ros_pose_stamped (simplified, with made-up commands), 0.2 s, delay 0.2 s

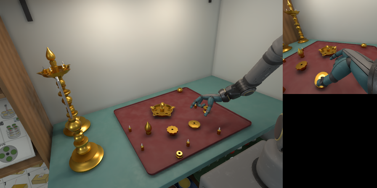R 431 -52 941, -8 77 -64, 100 10 0, 49, tips 13 -3 104, 13 81 105, 5 37 62. Base. Camera -24 417 1378, 82 -33 -47, -42 -90 -10
pose: {position: {x: 0.4306, y: -0.0520, z: 0.9414}, orientation: {x: -0.609, y: -0.670, z: -0.284, w: 0.316}}
gripper: {position: 0.0489}
thumb: {thumb_x: 0.0129, thumb_y: -0.0027, thumb_z: 0.1044}
index: {index_x: 0.0128, index_y: 0.0810, index_z: 0.1053}
middle: {middle_x: 0.0055, middle_y: 0.0367, middle_z: 0.0621}
base: {forward: 0.0000, left: 0.0000, turn_left: 0.000}

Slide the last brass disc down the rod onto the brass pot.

pose: {position: {x: 0.4256, y: -0.0499, z: 0.9039}, orientation: {x: -0.607, y: -0.672, z: -0.282, w: 0.316}}
gripper: {position: 0.0491}
thumb: {thumb_x: 0.0129, thumb_y: -0.0026, thumb_z: 0.1045}
index: {index_x: 0.0131, index_y: 0.0808, index_z: 0.1053}
middle: {middle_x: 0.0055, middle_y: 0.0368, middle_z: 0.0629}
base: {forward: 0.0002, left: 0.0001, turn_left: 0.000}
